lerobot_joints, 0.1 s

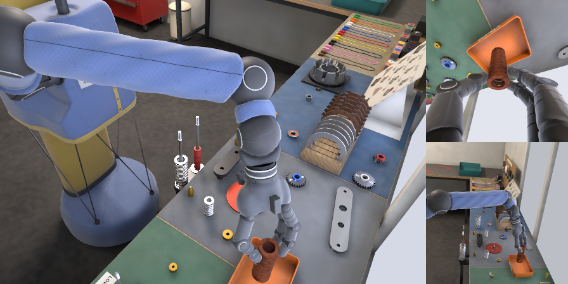R joints 129 21 -134 70 -71 21 74, 1020 -310 167, 31 -19 -93, 52 86 -1, 33, tips 0 -27 176, 15 29 177, -15 27 178. Torso joints 459. Base. Camera 1089 -664 782, -38 63 -68, 84 54 3
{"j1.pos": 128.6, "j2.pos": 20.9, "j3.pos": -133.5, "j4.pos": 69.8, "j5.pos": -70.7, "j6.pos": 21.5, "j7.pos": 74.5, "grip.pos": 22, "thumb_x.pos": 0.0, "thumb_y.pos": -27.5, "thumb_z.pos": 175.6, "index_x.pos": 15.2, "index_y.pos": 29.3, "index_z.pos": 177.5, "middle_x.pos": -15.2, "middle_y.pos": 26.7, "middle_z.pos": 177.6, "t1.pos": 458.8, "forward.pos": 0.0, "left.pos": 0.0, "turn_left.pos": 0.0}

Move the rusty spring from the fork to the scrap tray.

{"j1.pos": 128.5, "j2.pos": 21.2, "j3.pos": -133.3, "j4.pos": 70.5, "j5.pos": -70.3, "j6.pos": 20.8, "j7.pos": 75.0, "grip.pos": 12, "thumb_x.pos": 0.0, "thumb_y.pos": -6.3, "thumb_z.pos": 167.4, "index_x.pos": 15.2, "index_y.pos": 10.7, "index_z.pos": 171.6, "middle_x.pos": -15.2, "middle_y.pos": 8.1, "middle_z.pos": 171.7, "t1.pos": 459.5, "forward.pos": 0.1, "left.pos": 0.0, "turn_left.pos": 0.0}
